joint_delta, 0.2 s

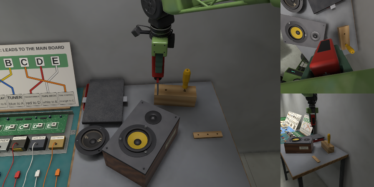R joints 0 30 86 0 63 135, 881 5 310, 0 -1 -100, 71 -70 0, 41. Torso joints 565. Base. Camera 423 446 840, 55 -42 -72, -63 -78 -2

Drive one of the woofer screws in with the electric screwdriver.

R468481534502486531490 B500500500
